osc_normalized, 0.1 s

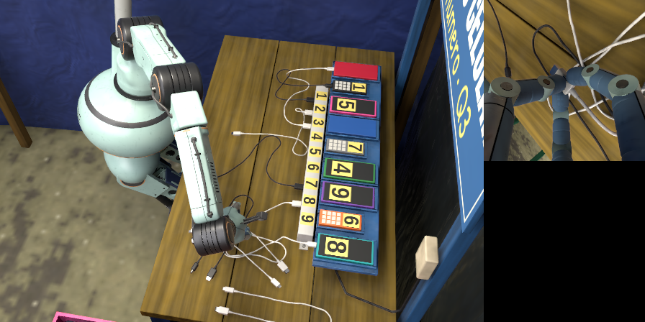R 160 -508 66, 26 59 -76, -30 -70 -65, 7, tips 0 -7 141, 14 3 144, -13 2 144. Base. Camera 81 -1226 1232, 8 61 -78, 99 -15 -1

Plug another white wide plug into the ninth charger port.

[0.046, 0.012, -0.011, 0.007, -0.003, -0.166, 1.00, 0.000, 0.000, 0.000, 0.000, 0.000, 0.000, 0.000, 0.000, 0.000, 0.000, 0.000, 0.000]
